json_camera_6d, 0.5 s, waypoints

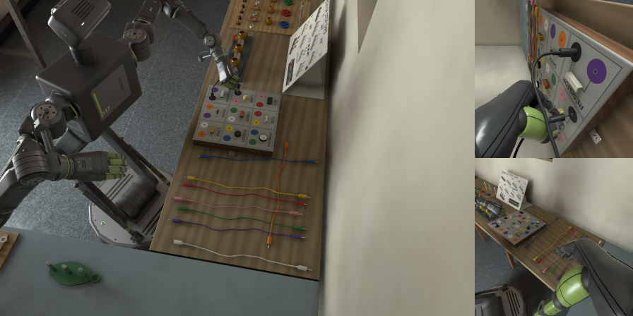R -377 14 1050, -10 11 99, 98 -13 12, 96, tips 15 -12 123, 21 106 124, 4 106 125, -13 107 122, -28 104 102. L 1 -312 1669, 69 49 54, 17 -83 53, 3, tips 15 -33 125, 16 -58 126, 7 -44 65, -10 -42 58, -22 -41 52. Base. Camera 1247, 2 -59 -81
{"right": {"position": [-0.377, 0.014, 1.050], "rotation": [-0.144, -0.985, 0.096, 0.984, -0.133, 0.117], "gripper": 0.096, "thumb": [0.015, -0.012, 0.123], "index": [0.021, 0.106, 0.124], "middle": [0.004, 0.106, 0.125], "ring": [-0.013, 0.107, 0.122], "little": [-0.028, 0.104, 0.102]}, "left": {"position": [0.001, -0.312, 1.669], "rotation": [-0.709, 0.272, 0.651, 0.168, -0.831, 0.530], "gripper": 0.003, "thumb": [0.015, -0.033, 0.125], "index": [0.016, -0.058, 0.126], "middle": [0.007, -0.044, 0.065], "ring": [-0.010, -0.042, 0.058], "little": [-0.022, -0.041, 0.052]}, "base": [0.000, 0.000, 0.000]}

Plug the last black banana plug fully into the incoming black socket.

{"right": {"position": [-0.378, 0.014, 1.050], "rotation": [-0.144, -0.985, 0.095, 0.984, -0.133, 0.116], "gripper": 0.096, "thumb": [0.015, -0.012, 0.123], "index": [0.021, 0.106, 0.124], "middle": [0.004, 0.106, 0.125], "ring": [-0.013, 0.107, 0.122], "little": [-0.028, 0.104, 0.102]}, "left": {"position": [0.002, -0.309, 1.674], "rotation": [-0.708, 0.274, 0.651, 0.168, -0.830, 0.532], "gripper": 0.000, "thumb": [0.016, -0.042, 0.122], "index": [0.017, -0.049, 0.123], "middle": [0.007, -0.045, 0.066], "ring": [-0.010, -0.042, 0.058], "little": [-0.021, -0.041, 0.052]}, "base": [0.000, 0.000, 0.000]}
